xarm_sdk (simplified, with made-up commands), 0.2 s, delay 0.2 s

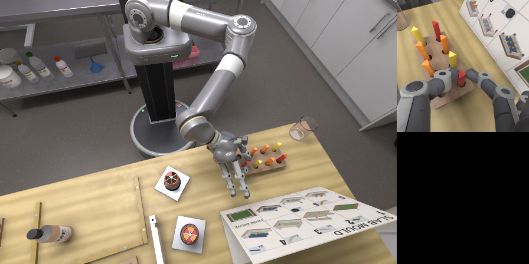R 691 257 106, 39 68 -62, 87 -49 0, 13, tips 0 -20 176, 30 125 157, 0 16 179, -30 121 160. Camera 856 -19 770, -44 18 -88, 25 97 7
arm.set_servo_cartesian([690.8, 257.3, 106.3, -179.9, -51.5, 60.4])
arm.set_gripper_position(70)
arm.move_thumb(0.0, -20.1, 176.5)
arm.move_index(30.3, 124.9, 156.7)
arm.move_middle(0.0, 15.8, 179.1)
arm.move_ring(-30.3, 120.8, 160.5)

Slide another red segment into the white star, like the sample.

arm.set_servo_cartesian([688.3, 226.7, 144.8, -179.9, -51.3, 48.0])
arm.set_gripper_position(0)
arm.move_thumb(0.0, -13.7, 173.2)
arm.move_index(30.3, 115.5, 164.2)
arm.move_middle(0.0, 4.3, 173.6)
arm.move_ring(-30.3, 114.5, 165.4)
